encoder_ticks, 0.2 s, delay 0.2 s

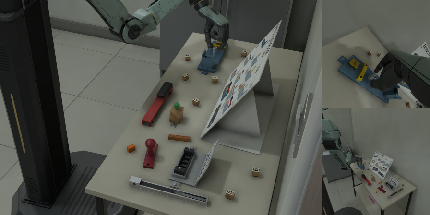R joints -57 27 83 -43 -99 49, 513 411 52, 3 -25 -97, 99 -13 6, 14, tips 19 33 149, 21 80 150, 8 52 89, -13 49 80. Torso joints 619. Base. Camera 702 -1189 911, -20 78 -60, 96 27 2
1399,2360,2987,1561,924,2606,14,19,33,149,21,80,150,8,52,89,-13,49,80,619,0,0,2048

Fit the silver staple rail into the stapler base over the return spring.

1420,2322,3148,1504,850,2569,15,19,33,149,20,80,150,7,52,89,-13,49,79,619,0,0,2048
